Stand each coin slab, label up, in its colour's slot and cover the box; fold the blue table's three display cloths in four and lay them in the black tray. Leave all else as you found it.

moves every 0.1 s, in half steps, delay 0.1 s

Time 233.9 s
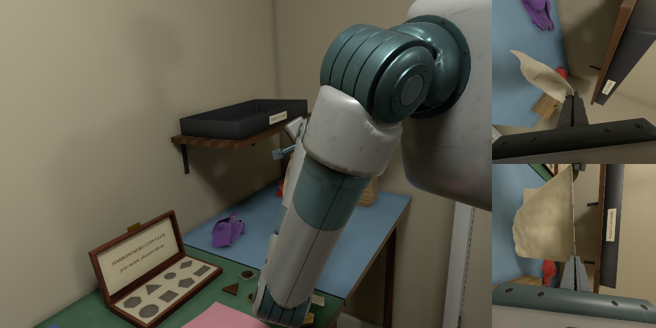C517 R564573547418542539470411534002e690581492 L532573503496539592452418532002e509610391

Le503500501
R503502497 L502502495
hold
hold
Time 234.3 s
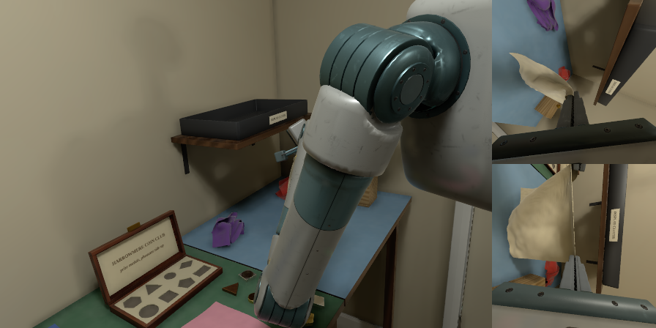C517 R565575546419544539469411534002e691581490 L534575502496541591452419534002e509610390

hold
hold
R502500499
L499500496
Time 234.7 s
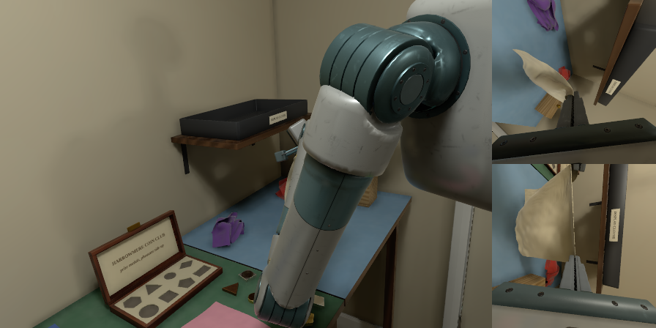C517 R565575546419544539469411534002e691581490 L534575502496541591452419534002e509610390

Re499496492 Le499490485
Re499490487 Le501482476
Re500482483 Le500476468
R501500497e502478482 L499500496500500500500e502472465
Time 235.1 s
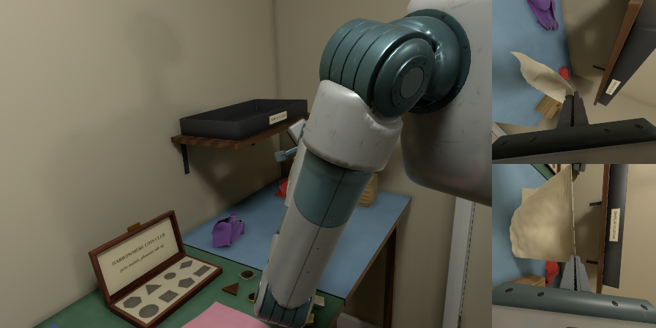C517 R565575546419544539469411534002e691580489 L534575502496541591452419534002e510609389

Re503474480 Le502466461
Re503470480 Le503462458
Re502468478 Le502458456
Re502466478 Le504456455
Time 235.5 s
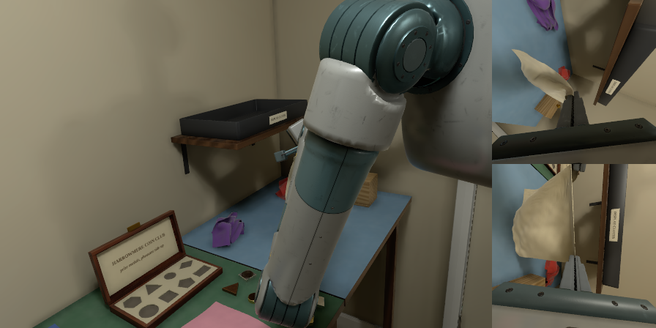C517 R565575546419544539469411534002e692576486 L534575503496541591452419534002e510603383

Re502464478 Le505454457
Re502462478 Le506452459
Re501462480 Le505452462
Re500464483 Le504454466
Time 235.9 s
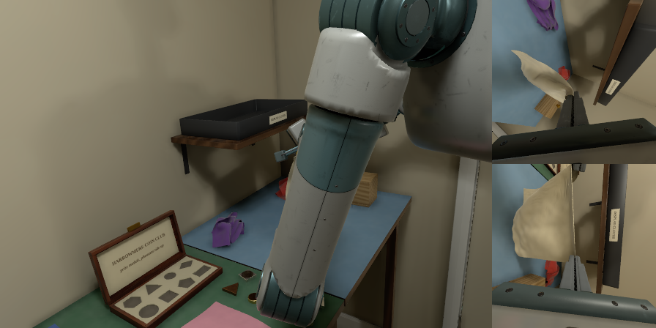C517 R565575546419543539469411534002e692570482 L534575503496541591452419534002e511595376

Re500466483 Le504458471
Re499470485 Le503462475
Re498474488 Le503466480
Re499480492 Le502474484
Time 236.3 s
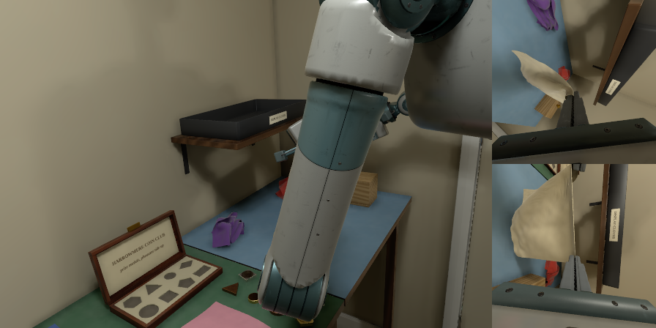C517 R565575546419544539469411534002e693563479 L534575503496541591452419534002e512588370

R502498499 L500498496
Re499490498 Le500488494
L499498496
hold
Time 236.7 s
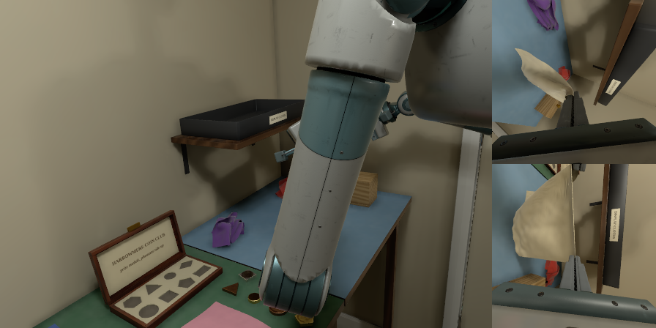C517 R566575546419544539469411534002e693561478 L534575502496541591452419534002e513584368

hold
hold
hold
hold
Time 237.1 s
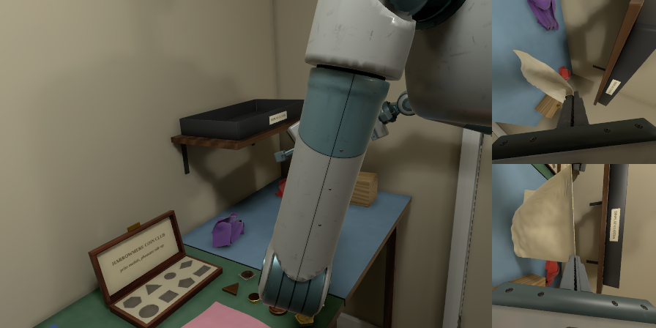C517 R565575546419544539469411534002e693560478 L534575502496541591452419534002e513584368

hold
R510504492499500498500 L508504488497502499500
R521510483500502494500 L518510480495502498500
R537520473498502490500 L535520469490502495500
R550526464498502488500 L547526461487502494500
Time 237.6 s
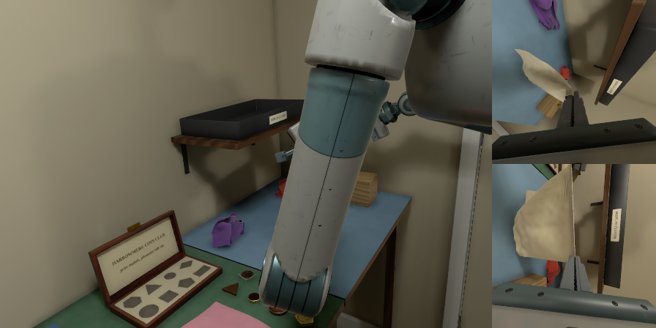C517 R567576545419545539468412535002e694560477 L535576501497542591451420535002e513584367

R558532461497502486500 L554532456485504495500
R559536458496502484500 L556536455485504495500e527506481
R558540461496502484500 L556540455484504493500e527506481
R556542461496504484500 L554542456484502493500e531506480
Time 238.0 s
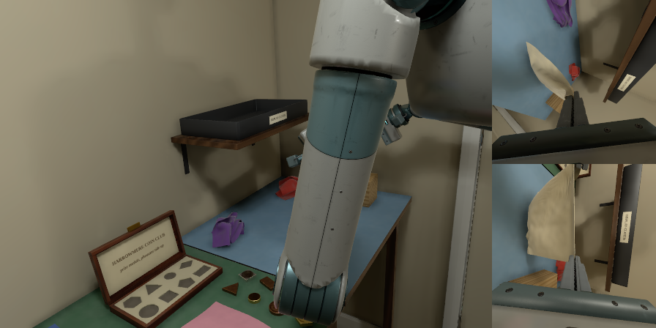C517 R575581539423551539462415536002e701558473 L543581495500549587450425542002e518585364

R554544462494504485500 L551544459484500493500
R554548462494504483500e531494469 L551548459487500494500
R555550464494504483500e530494471 L549550460487500494500
R553550465494504483500e527494470 L549552460487498494500
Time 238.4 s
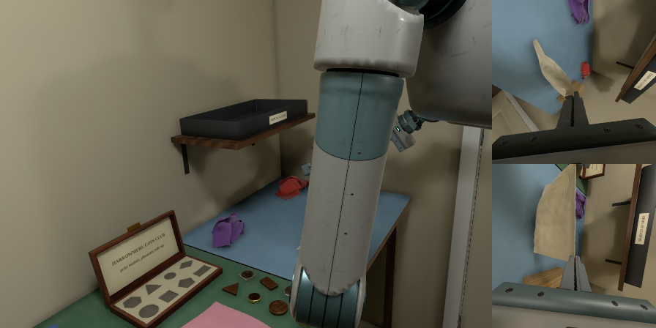C517 R584588532429559538455420539002e707556468 L552588489503555583447430548002e524586360

R551552465496504484500 L547552461486498492500
R549552466496504484500 L550552462486498492500
R551552465496504484500 L548554462487498494500
R551552465494504483500 L548552462487498494500e537500475
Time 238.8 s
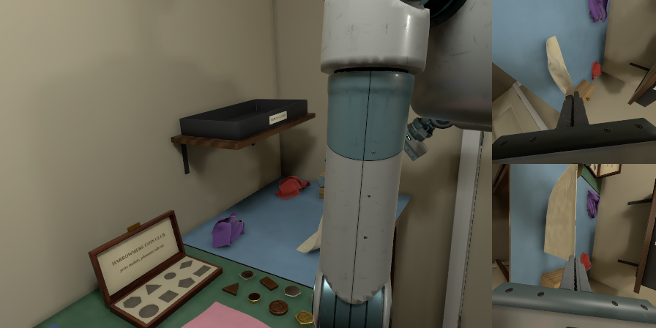C517 R592597526435566538449425542002e712555462 L560597483505561579444436553002e532587354

R551552465494502483500 L547552461487498494500e534500476
R550552464494502483500 L547552461487498494500
R551552465494504485500 L549554460487498494500
R551552465494504485500 L547552461487498494500
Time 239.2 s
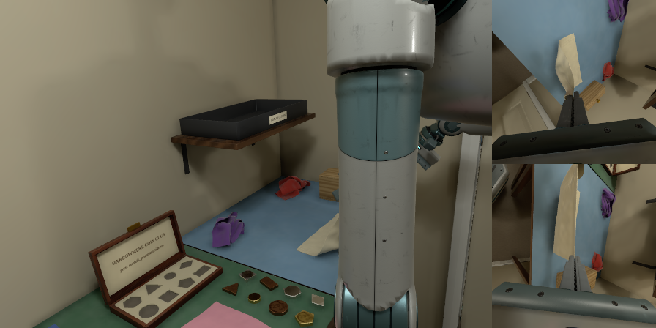C517 R600606521442573536443432546002e716554458 L569606477506566574441442556002e538586350

R551552465494504485500 L549552460484500493500e533496481
R551552465495504482500 L548550462487500494500e530496484
R544544470496504484500 L541544467487500494500e525496486
R534534476498502488500 L530534473e521496488
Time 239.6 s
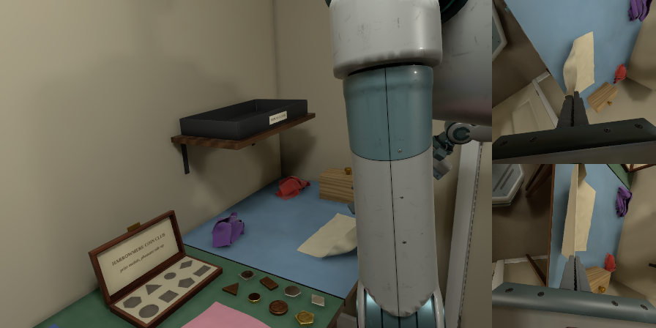C517 R609615515449579534438438549002e719553454 L577615471508572569438449560002e544586346

R522520485497502493500 L519520482495500498500e514498492
Le507500497
hold
L500500496498500501500
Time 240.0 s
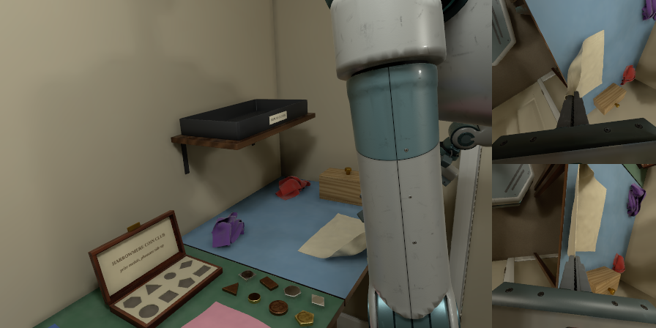C517 R613620512453582534436442550002e720553452 L581620468509574567437452561002e547585344

L499500496
hold
hold
hold
R493496505499500496500 L490496502496498500500
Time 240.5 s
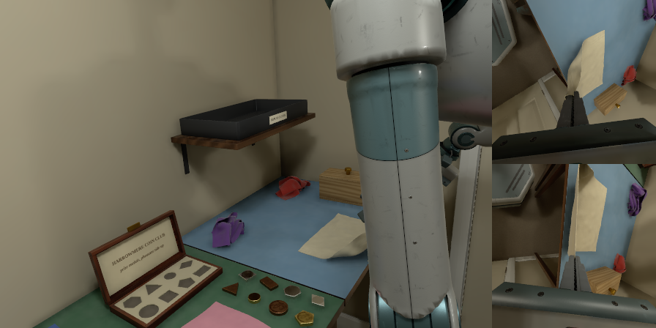C517 R613620512453582533436443551002e720553452 L581620468509574566437453562002e547585344

R483492513497500493500 L480494510492496497500
R472488522493498488500 L467490521485492495500
R464486529489498483500e441526559 L458486529480488493500e499508565
R458484535488498481500 L453484533477488490500
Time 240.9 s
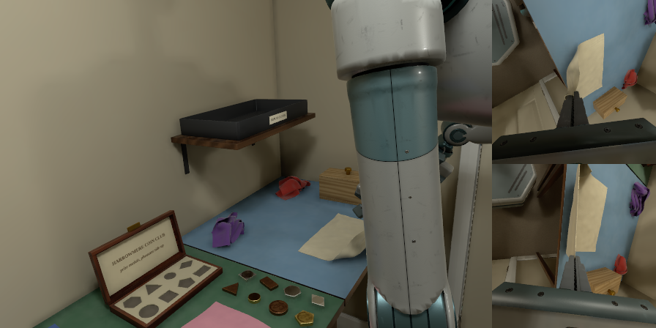C517 R610619514456584531433447551002e717554456 L578619470509577563434457562002e547586348

R456486536488498479500 L452488536477486490500
R455492534488498479500 L449494535477486490500
R457498534488498479500 L451500534476486492500
R458508531488498481500 L454506531476486494500e497502582
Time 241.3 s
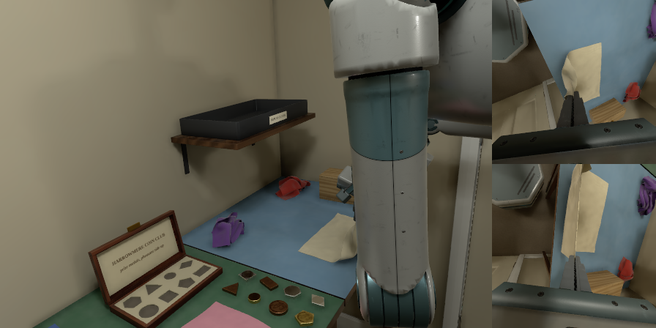C517 R603617520466591524427459554002e704559468 L569618477509585552427470561002e548587361

R458514531489500483500 L458512529477488496500
R460522528491502487500 L459522527478488498500
R461526526491502487500 L459526527480488499500
R464530524492502486500 L461528526480488499500
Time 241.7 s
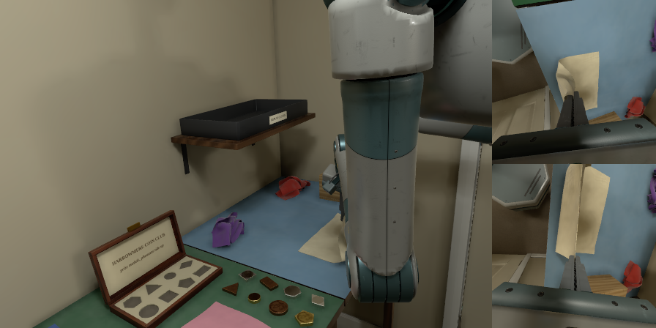C517 R596620526475595518423469556002e690562477 L562620483507591541422480559002e548587374

R466532524492502486500 L463528525480488499500
R464532524493502488500 L463530525480488499500
R464532524491502488500 L463530525480488499500e487488561
R465532526491502488500 L463530525482488498500
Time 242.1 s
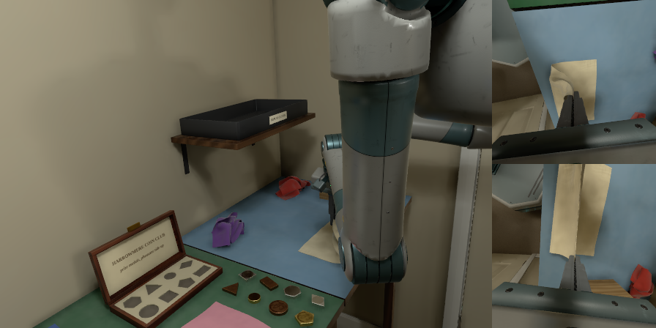C517 R590626531483598513422478559002e678564482 L556626488505595530417487555002e548586384

R464532524491502488500 L463530525482488498500
R464532524493502488500 L463528525482488498500e473484564
R466530524493502488500 L465526526483488500500e469484563
R471526520494500490500 L469522520485490499500e468484555
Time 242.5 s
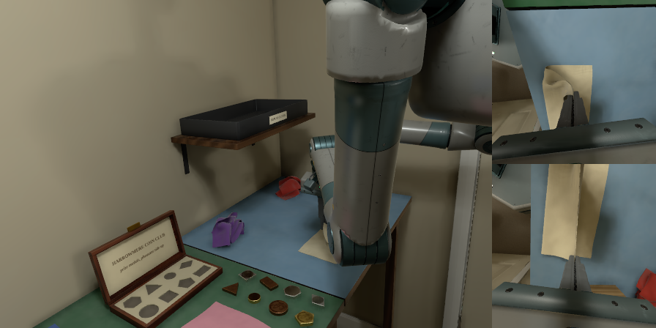C517 R584632536490599508421487560002e666565487 L550632493504598520414494550002e545584394

R478518515495500491500 L476518516487492501500e472486543
R488508507 L486510508
hold
R499498498
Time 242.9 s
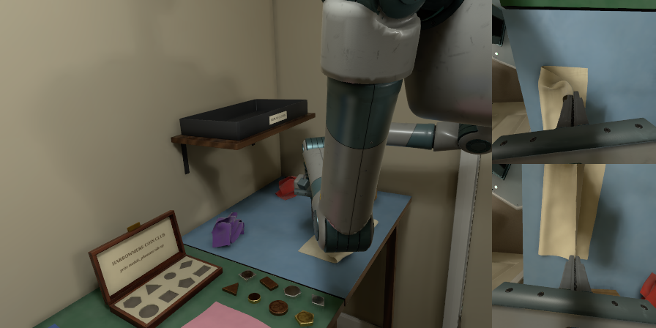C517 R580636539494600504421493561002e656564490 L546635496503599513411497546002e540581402

hold
hold
hold
hold
hold
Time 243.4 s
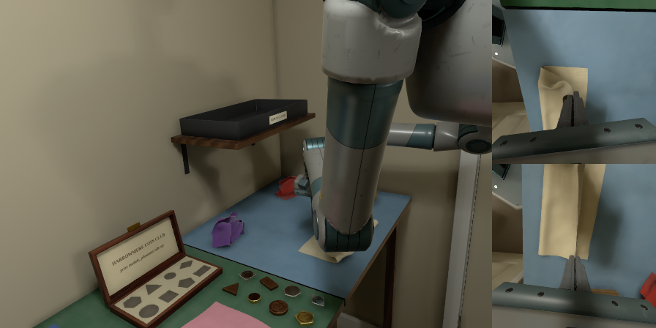C517 R580636539494600505421493561002e656564490 L546635496503599513411497546002e540581402

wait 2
R497502499499500498500 L497502499
R494508502 L494506500497498499500
R490514506499500496500 L489512504496496500500
R486518508496500495500 L486516508494494500500
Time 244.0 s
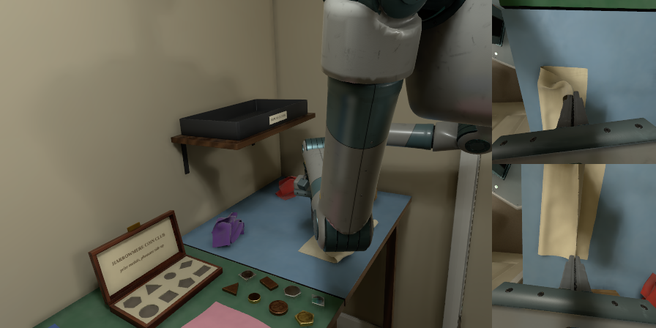C517 R580636539495600504421493561002e655564490 L545635496503599513411497546002e540581403

R484522508 L484518508494494502500e487488527
R485522510498500494500 L483520506494494502500e478488528
R485522510498500494500 L483520506494494502500
R485520510 L483520506494494500500
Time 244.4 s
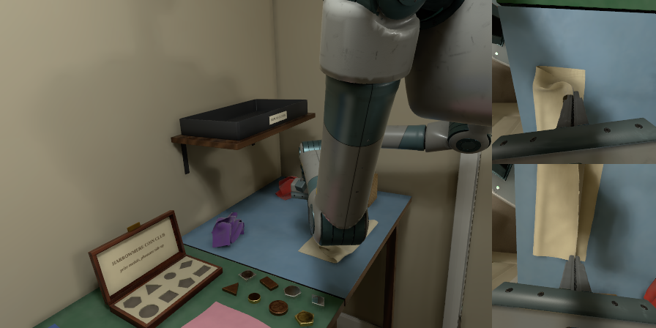C517 R578640541497600502421496561002e649564491 L543639498502600509410498543002e538580406

R487518509499500496500 L487516505494496500500
R490514506499500496500 L490510506
L494504502498498501500
hold
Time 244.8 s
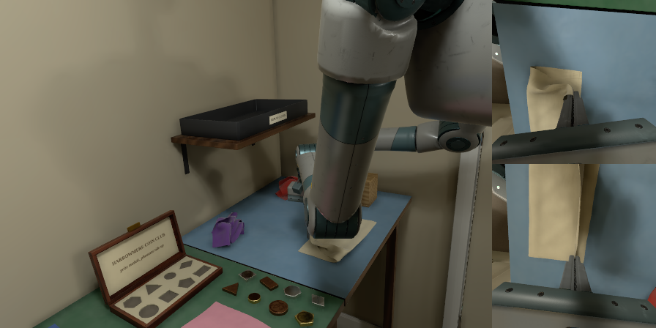C517 R575644543500600500421499561002e643563493 L541642499501600506409499541002e537578410

hold
hold
hold
L497500499500500500505
L496500500500500500513
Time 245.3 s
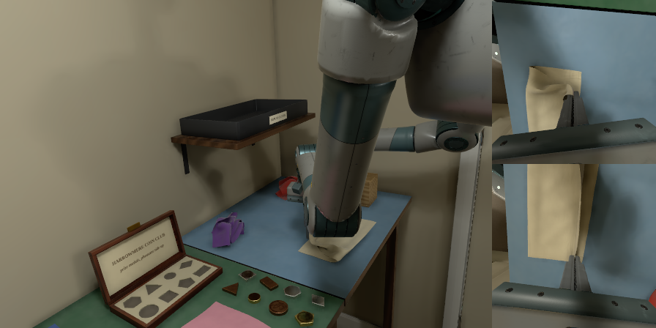C517 R575645543500600500421500561002e643562493 L540642499501600505408499540002e537578410

L494498500
L492498501500500500507
L490498502
L487496499
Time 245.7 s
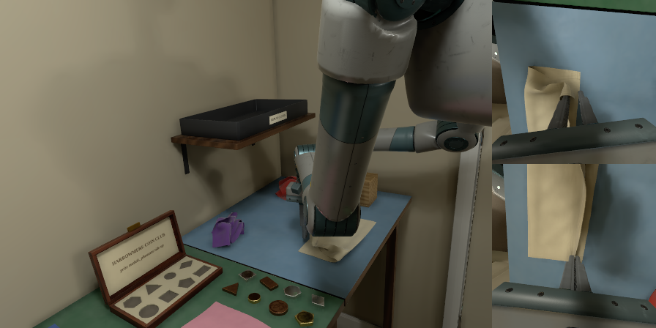C517 R575645543500600500421500561002e643562493 L540642500501600505408499540022e536578411

L482494492504500499500
L476492483506500498503
L472492478506500498500
L472492477506502500500
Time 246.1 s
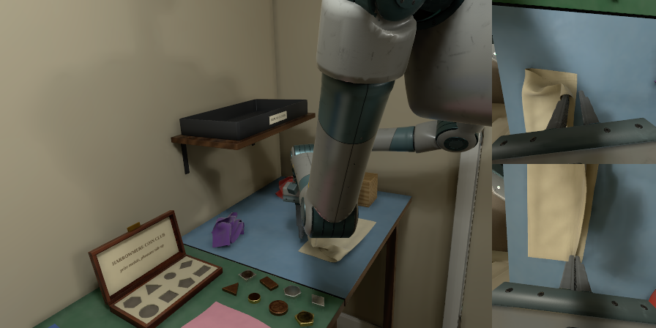C517 R575645543500600500421500561002e643563493 L537642499502600507408499540025e535578409

L473488474508504499500
L475480473511508500500
L476470471515514501500e467516446
L479462467518520502500
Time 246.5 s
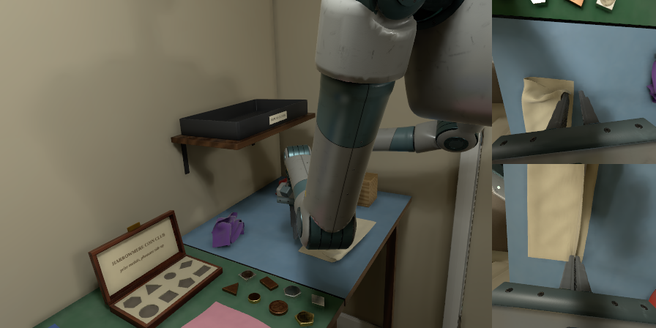C517 R575645543500600500421500561002e643562493 L532640495502599511409497542025e532581403

L480456465520522503500
L483454466520524503500
L483452466522524502500
L483454468520524503500
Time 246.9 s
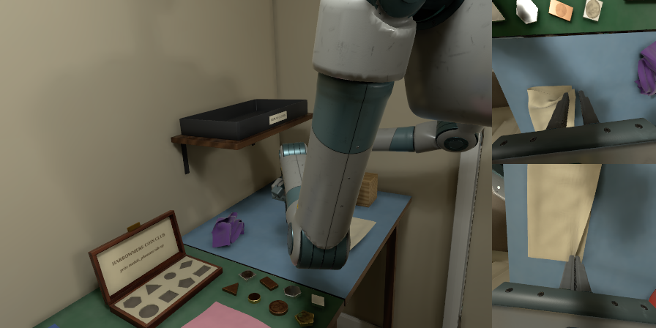C517 R575644543500600500421500561002e643563493 L528633490503597522415491552025e526584391

L487460471518520502500
L489470476513516501500
L494482485
hold
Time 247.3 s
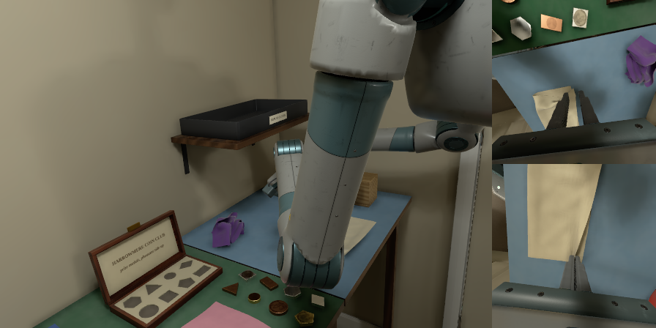C517 R575644543500600500421500561002e643563493 L526626485506595532422484561025e521585381

L499496498502502499500
hold
hold
hold
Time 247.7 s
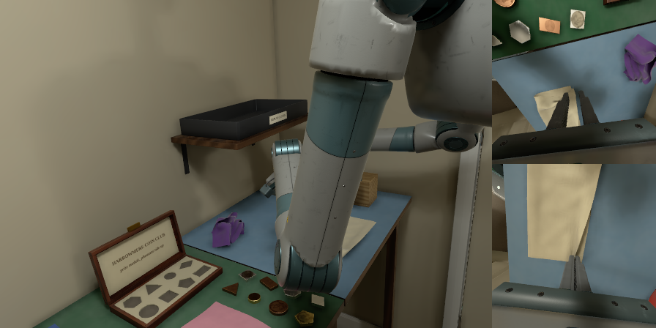C517 R575645543500600500421500561002e643563493 L525625485506594534424483562025e520585380

R499498498500500500513
R497496499500500500520
R496486501500502500500
R496472501500504500503
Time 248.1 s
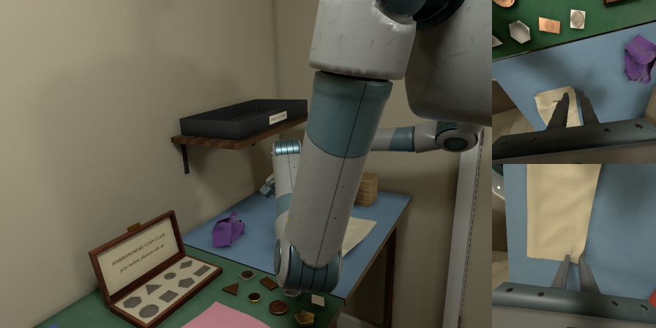C517 R575644543500600500421500561022e642563493 L525625485507594534424483562025e520585380

R496462500
R496458495500506500500
R494464490500512500500
R494472485500520500504
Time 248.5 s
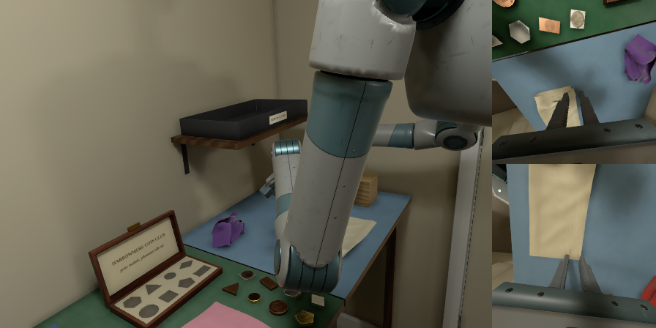C517 R574638543500600500423500564025e643562494 L525625485507594534424483562025e520585380

R495482481500526500500
R497488480500528500500
R494492479500530500500
R494496474500532500503
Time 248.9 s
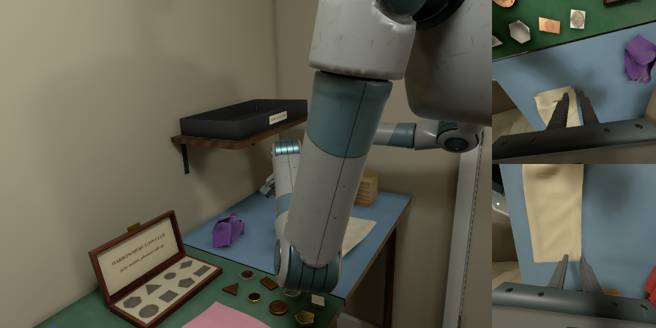C517 R573636541500600500433500574029e643563492 L525625485507594534424483562025e520585380

R494498472500532500500
R494500472500532500500
R494500472500532500500
R496500472500532500500e487520473
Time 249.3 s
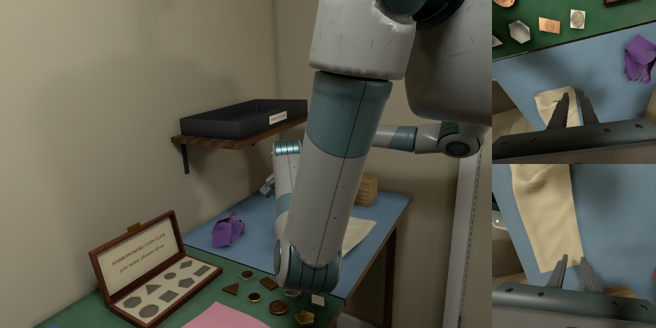C517 R572636536500600500448500586032e643566489 L525625485507594534424483562025e520585380

R496498472500532500500
R494498472500532500504
R494500472500532500500
R494500472500532500500
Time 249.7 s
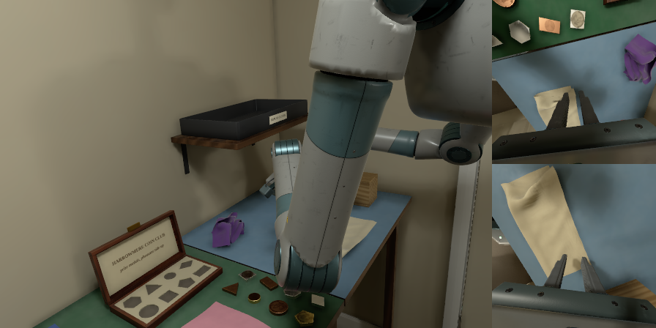C517 R571636532500600500466500594036e641569484 L525625485507594534424483562025e520585380

R494500472500532500500
R496498472500532500503
R494498474500532500500
R494498472500530500500
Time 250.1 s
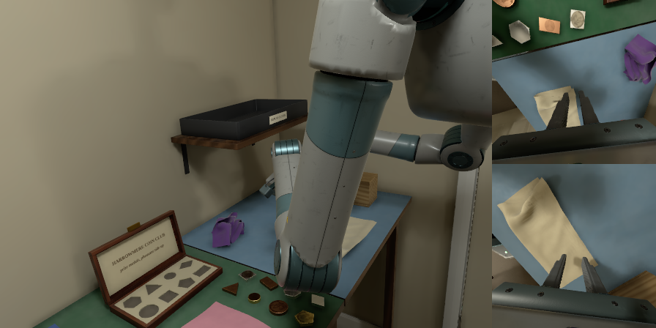C517 R569636527500600500485500599039e640572480 L525625485507594534424483562025e520585380

R494500472500532500500
R496500472500532500503
R496500472500532500500
R494498472500532500500
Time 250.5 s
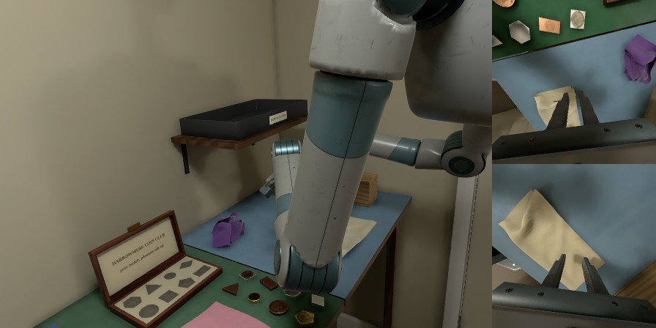C517 R568636523500600500504500600042e639574475 L525625485507594534424483562025e520585380

R494498474500532500500
R494500472499532498503
R493500471500530500500
R494498472500532500500
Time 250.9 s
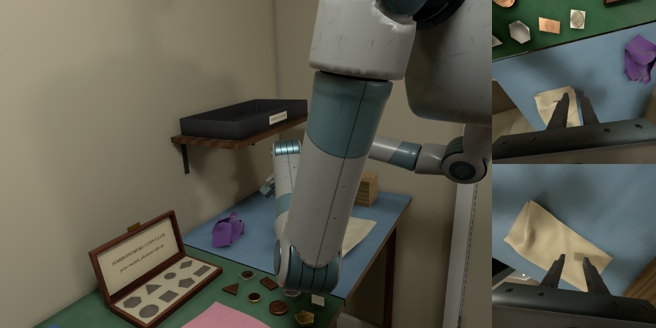C517 R567636518500600500522500597045e637577470 L525625485507594534424483562025e520585380

R496500474500532500500
R496500472500532500503
R494498474500532500500
R494498472500532500500
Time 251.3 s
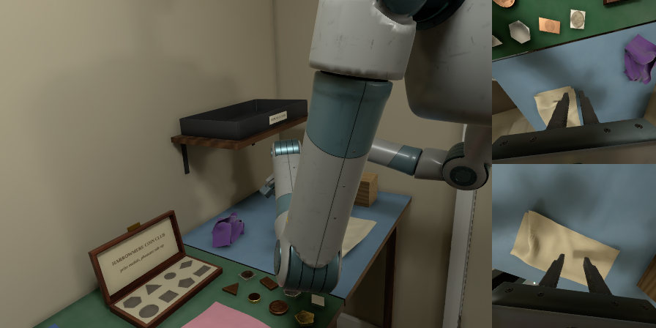C517 R566636514500600500541500591048e635579465 L525625485507594534424483562025e520585380

R494500472500532500500
R494500474500530500500
R496498478500526500500
R497500482500520500503
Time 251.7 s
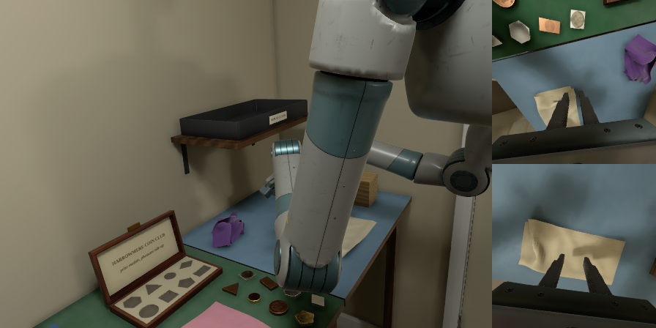C517 R565636510499600500557500582048e632581459 L525625485507594534424483562025e520585380

R499500487
hold
R501498497500502500500
hold
